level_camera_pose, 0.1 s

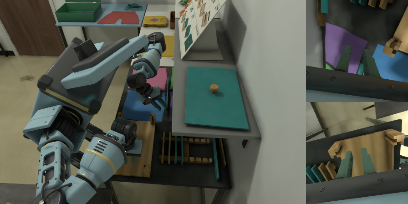R -118 779 453, -1 100 -1, -100 -1 9, 20. L 28 784 769, 58 81 -5, -81 58 9, 26. Base. Camera 910, -2 70 72, 100 3 0
R471695363499600499400499509020 L507696442558581495419558509026 B500500500

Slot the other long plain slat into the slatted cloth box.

L510698442558581495419558508026
